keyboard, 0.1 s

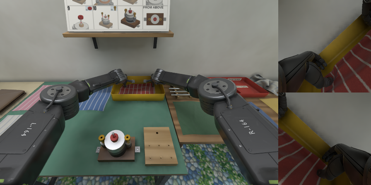R 99 447 630, 0 97 26, 0 -26 97, 31, tips 12 18 104, 18 61 105, 4 61 105, -11 60 102, -23 62 92. L -101 448 629, 0 97 26, 0 26 -97, 33, tips 14 -16 104, 17 -63 105, 3 -61 106, -11 -61 102, -23 -62 92. Base. Head 0 40. Camera 471, 0 65 76, 100 0 0

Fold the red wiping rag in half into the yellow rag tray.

R> r2 L> r3 x2
